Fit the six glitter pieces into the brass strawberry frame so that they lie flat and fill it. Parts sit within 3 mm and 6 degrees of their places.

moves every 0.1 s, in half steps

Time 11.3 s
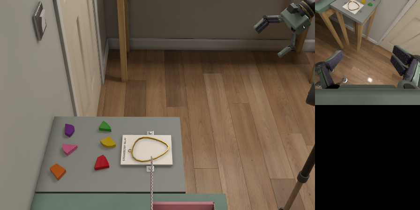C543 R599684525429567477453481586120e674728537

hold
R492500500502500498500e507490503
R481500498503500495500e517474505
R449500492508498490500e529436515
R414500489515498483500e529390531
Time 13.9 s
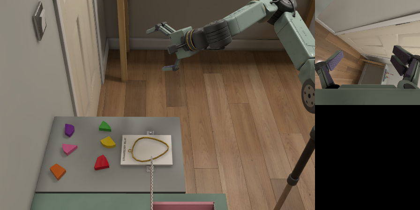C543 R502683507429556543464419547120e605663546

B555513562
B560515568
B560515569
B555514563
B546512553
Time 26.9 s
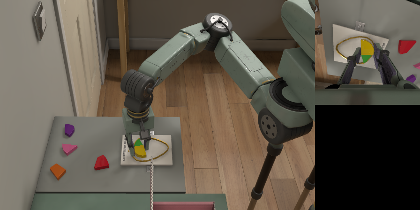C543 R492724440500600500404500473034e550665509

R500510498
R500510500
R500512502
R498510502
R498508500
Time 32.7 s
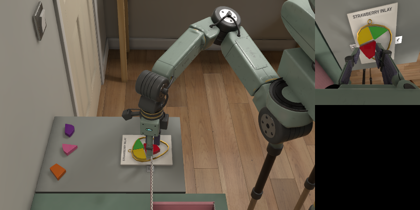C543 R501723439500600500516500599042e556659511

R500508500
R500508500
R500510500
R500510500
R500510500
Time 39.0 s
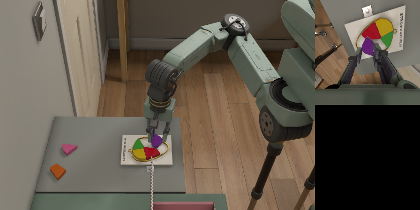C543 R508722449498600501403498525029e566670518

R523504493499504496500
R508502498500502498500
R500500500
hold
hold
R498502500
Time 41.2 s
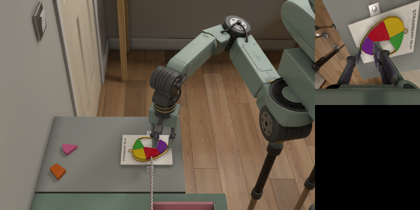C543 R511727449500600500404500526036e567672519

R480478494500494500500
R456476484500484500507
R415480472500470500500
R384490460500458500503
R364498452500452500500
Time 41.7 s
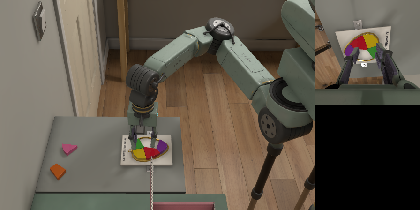C543 R492722442501600500400501503045e553670513

R360500450500450502503
R360500450500450502500
R358500451500450502500
R358504451500450502500
R356504451501448504500
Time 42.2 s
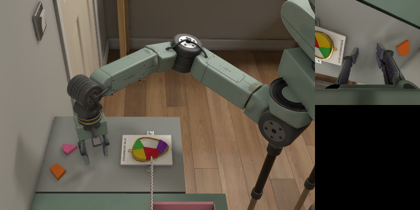C543 R456722430502600500408502461048e525672491

R362506452501450504500
R375506456499454504500
R408508469501468504500
R446506484501482504500
R476502494501492504500
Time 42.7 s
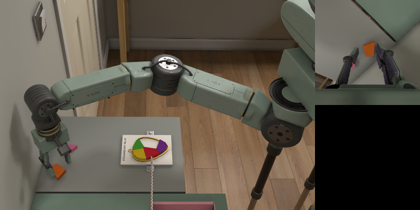C543 R433724422501600500423501436048e511674466

R492500500
hold
hold
R500508500
R500518500
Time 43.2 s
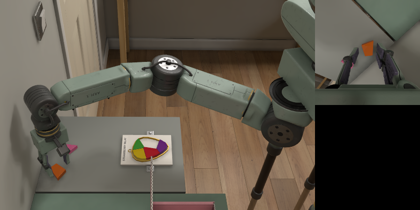C543 R432725421500600500424500435048e510674465

R500524500
R500522500
R500516500
R500512500500500500483
hold
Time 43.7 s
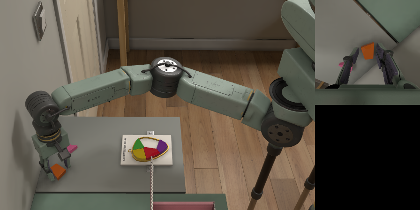C543 R432729421500600500424500436045e510677466

hold
hold
hold
hold
R500498500500500500494
R500490500
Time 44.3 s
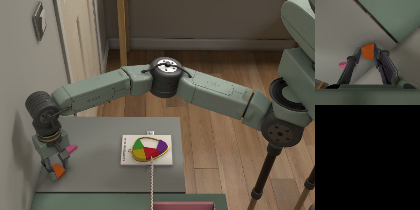C543 R432729421500600500424500436035e510677466

R502478502
R518460507500508500500
R540450517500520500500
R575460530500538500500
R604482541500552498500
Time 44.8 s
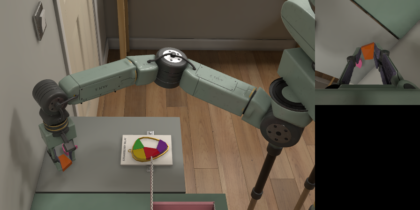C543 R438721424499600500418500443035e515672474

R619496546498560498500
R626498548498564498500
R630500548500564498500e582498596
R625502546499562496500
R628504548499564496500
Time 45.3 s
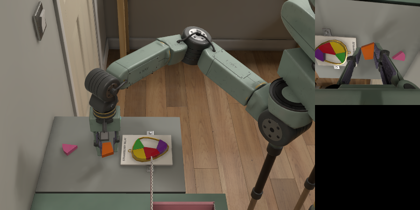C543 R468720435498600500400498492035e535670500

R626504548499564496500
R623510545499562496500
R613514543499558496500
R582512531500542498500
R548508517500524498500
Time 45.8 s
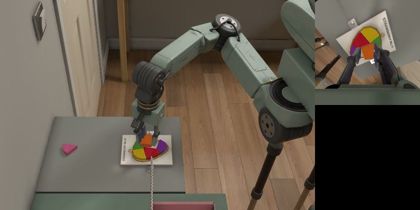C543 R500722447499600500411499545035e559668515

R520504506500510498500
R505502503500504498500
hold
R500500500
hold
R500502500
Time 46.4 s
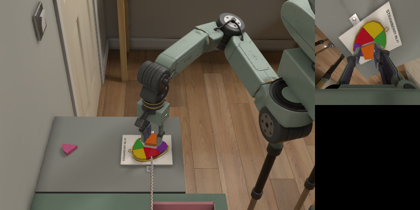C543 R502722448500600500413500550035e561668516

R500506500
R500510500
R500510500
R500508500
R500508500
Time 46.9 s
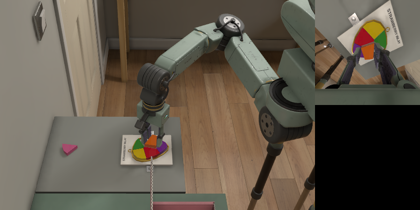C543 R502724448500600500413500549035e561669516

R500508500
R500508500
R500506500
R500504500500500500510
R502500500500500500506
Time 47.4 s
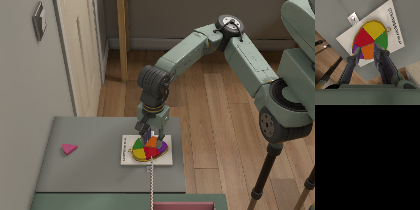C543 R502726448500600500413500550035e561670516

hold
hold
hold
hold
R498496500
R496492501500498500505
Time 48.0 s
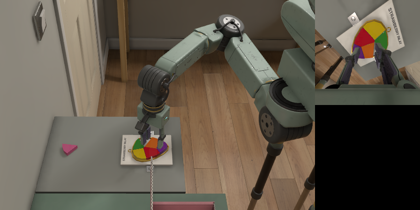C543 R502725448500600500413500549041e561670516

R479486498500490500500
R455482497500482500509
R413484495500466500500
R379492496500452500504
R358500494500442500500
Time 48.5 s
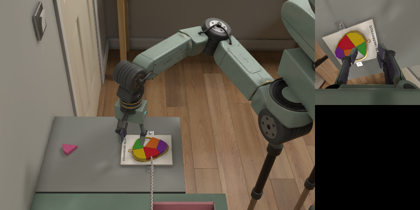C543 R483722447501600500403501524054e550670511

R356502494500440502505
R354502494500440502500
R352502493500440502500
R360506493501442504500
R374508494501448504500
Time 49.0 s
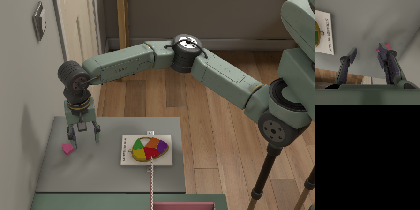C543 R446723445501600500404501472058e526673492

R407508496501462504500
R447506498501478504500
R476502501501490504500
hold
hold
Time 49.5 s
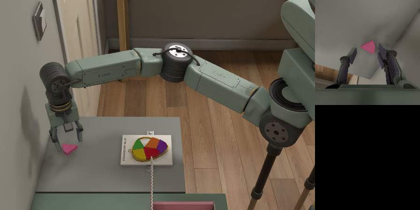C543 R436724445500600500409500459058e518674481

R500500500
hold
R500508500
R500516500
R500522500
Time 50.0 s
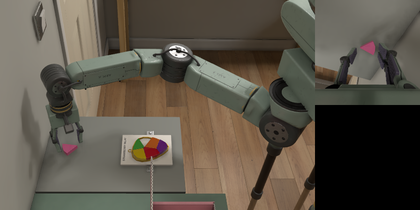C543 R436726445500600500409500459058e518675482

R500522500
R500518500
R500512500500500500483
hold
R500502500
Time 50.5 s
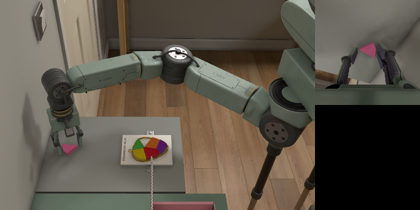C543 R436729445500600500409500459050e518677482

hold
hold
hold
R500498500
R500490500500500500495
R504478499500502500500
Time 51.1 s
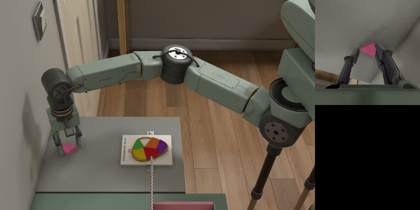C543 R436729445500600500409500459045e518677482

R516460501500514500500
R533450504500532500500
R563460508500560500500
R587480509500582498500
R604494512498598498500
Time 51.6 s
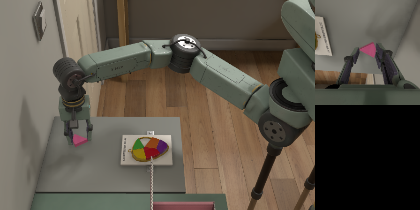C543 R448720446499600501400499496044e526671491

R606498512498602498500
R610500511500604498500
R608502511499602496500e570486555
R606502512500602498500e574488553
R606506512498602498500e579480548
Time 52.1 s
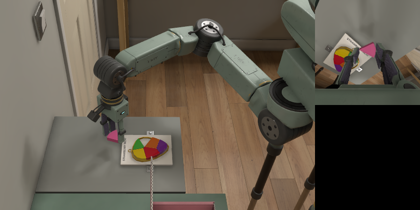C543 R475720449499600501435499576044e545667507

R604510510498598498500e577478540
R596514510498592498500
R569512507500566498500
R540508504500540498500
R516504501500518498500
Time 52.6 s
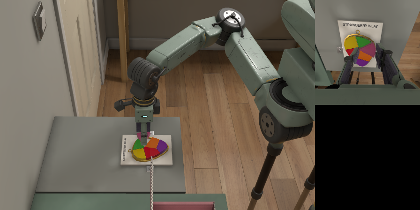C543 R496722451499600500495500600044e560662514

hold
hold
hold
R500502500
R500504502
R500508502
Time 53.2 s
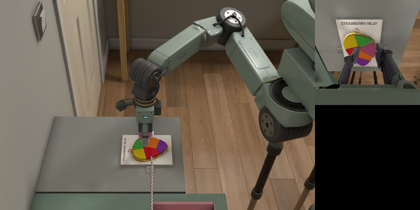C543 R496723451500600500498500600044e561662514

R500510500
R500510500
R500510500
R500510500
R500508500
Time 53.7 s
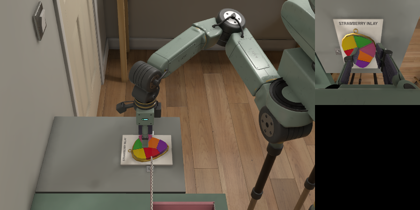C543 R496725451500600500498500600044e561663515

R500506500500500500510
R500502500500500500506
hold
hold
hold
hold
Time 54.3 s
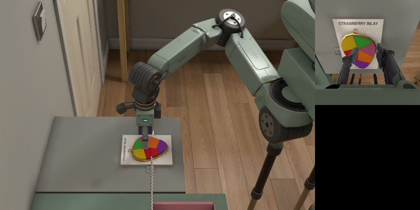C543 R496726451500600500498500600051e561664515

R500488500
R500470500500500502500
R492430502502500512500
R478396504505500526500
R456384507508500551500
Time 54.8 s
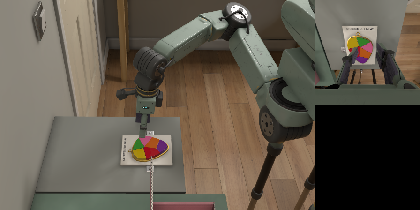C543 R493710452487599503498497600051e564657514

R439400510512500573500e550494515
R427434512515500587500e544536528
R429464512513500587500e540550529
R448486506509500566500e531536520
R472494502506498540500e516524511
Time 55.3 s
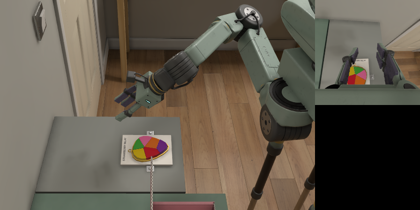C543 R479698454433574512504487599051e574662518

R488500500
R496502501501500506500
hold
hold
hold
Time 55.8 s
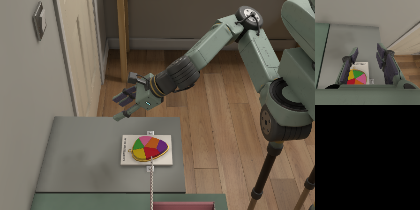C543 R477698454428568513504486599051e575663519

hold
hold
hold
hold
hold
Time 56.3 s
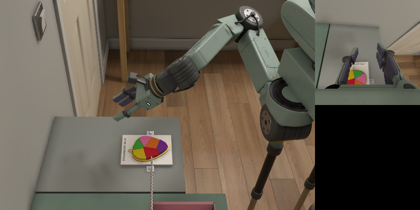C543 R477698454428568513504486599051e575663519

done
